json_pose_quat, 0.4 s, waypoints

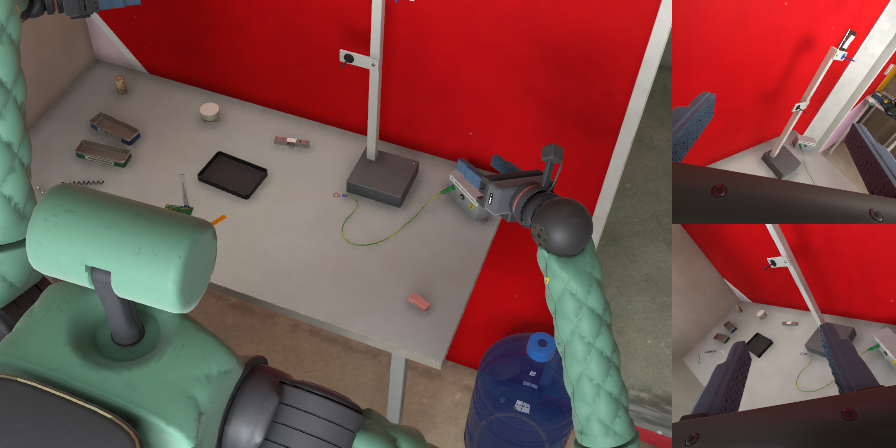R 613 -315 374, 62 75 -24, 70 -66 -26, 59. L 709 392 469, 64 -77 -7, -74 -64 20, 110. Camera -444 -505 1423, 61 26 -75, 39 -92 0
{"right": {"position": [0.613, -0.315, 0.374], "rotation": [0.336, -0.751, -0.237, -0.516], "gripper": 0.059}, "left": {"position": [0.709, 0.392, 0.469], "rotation": [0.350, 0.691, -0.243, 0.584], "gripper": 0.110}}

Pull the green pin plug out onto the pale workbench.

{"right": {"position": [0.672, -0.268, 0.311], "rotation": [0.237, -0.834, -0.103, -0.488], "gripper": 0.040}, "left": {"rotation": [0.350, 0.690, -0.243, 0.585]}}
